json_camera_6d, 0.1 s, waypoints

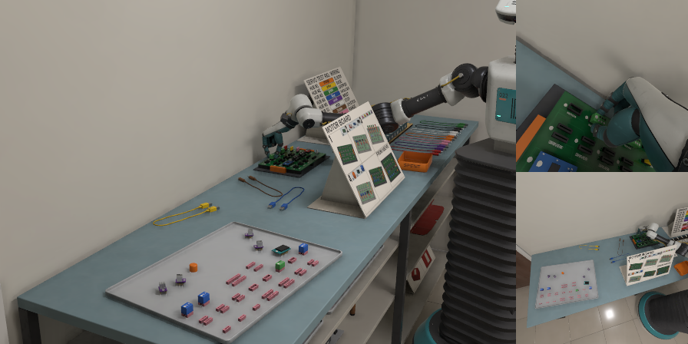R 53 -64 2356, -2 95 30, -88 -16 44, 5, tips 15 32 124, 16 59 126, 7 45 62, -10 43 56, -22 42 51. Base. Camera 722, 0 -95 -31
{"arm": {"position": [0.053, -0.064, 2.356], "rotation": [-0.469, 0.259, -0.844, -0.883, -0.162, 0.441], "gripper": 0.005, "thumb": [0.015, 0.032, 0.124], "index": [0.016, 0.059, 0.126], "middle": [0.007, 0.045, 0.062], "ring": [-0.010, 0.043, 0.056], "little": [-0.022, 0.042, 0.051]}, "base": [0.000, 0.000, 0.000]}

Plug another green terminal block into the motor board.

{"arm": {"position": [0.053, -0.068, 2.355], "rotation": [-0.476, 0.264, -0.839, -0.879, -0.167, 0.446], "gripper": 0.009, "thumb": [0.015, 0.029, 0.124], "index": [0.016, 0.062, 0.126], "middle": [0.007, 0.045, 0.062], "ring": [-0.011, 0.043, 0.055], "little": [-0.021, 0.042, 0.051]}, "base": [0.000, 0.000, 0.000]}
